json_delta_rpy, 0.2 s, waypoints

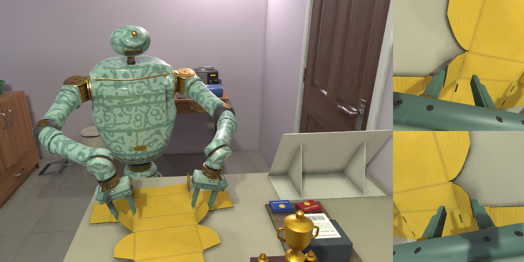R 594 -99 838, 3 27 -96, -10 -96 -27, 50. L 622 166 838, -3 -27 -96, -8 -96 27, 50. Base. Camera 1532 -89 1490, -90 24 -37, 26 96 -2

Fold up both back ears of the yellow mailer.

{"right": {"position": {"x": 1.9, "y": 18.8, "z": 11.8}, "rotation": {"roll": 3.8, "pitch": -0.1, "yaw": 0.0}}, "left": {"position": {"x": -1.7, "y": -19.9, "z": 12.4}, "rotation": {"roll": -3.8, "pitch": 0.2, "yaw": 0.0}}, "base": {"forward": -0.1, "left": 0.2, "turn_left": 0.0}}
